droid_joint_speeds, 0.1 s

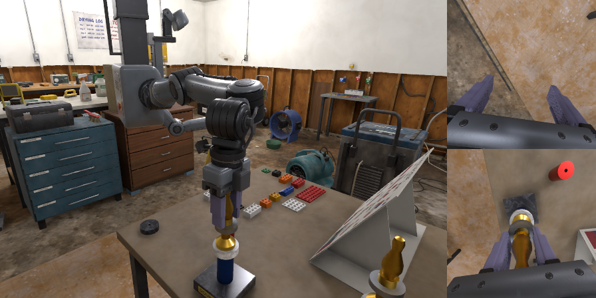R joints 0 108 -77 26 -62 75 101, 5 -903 1004, 0 0 -100, 93 38 0, 39. L joints 33 -2 -7 69 14 -101 128, 607 205 725, 1 -1 -100, -71 -70 0, 94. Torso joints 397. Base. Camera -221 -1316 1323, 44 83 -34, 89 -46 1

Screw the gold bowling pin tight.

[0.27, 0.26, -0.20, 0.49, 0.48, -0.18, -1.53, 0.59, 0.00, 0.00, 0.00, 0.00, 0.00, 0.00, 0.00, 0.00, 0.000, 0.000, 0.000, 0.00]
